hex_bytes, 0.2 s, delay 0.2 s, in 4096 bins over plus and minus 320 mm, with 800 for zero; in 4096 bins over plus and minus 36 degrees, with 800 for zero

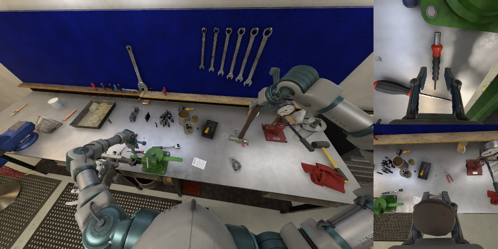R 298 379 413, 5 85 53, 99 1 -12, 29. L -442 908 489, -9 100 1, -8 0 -100, 41. Base. Head 8 50. Camera 950, -2 77 64, 100 3 0

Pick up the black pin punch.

800800800800800800FF0803802834800800800933800800800800800
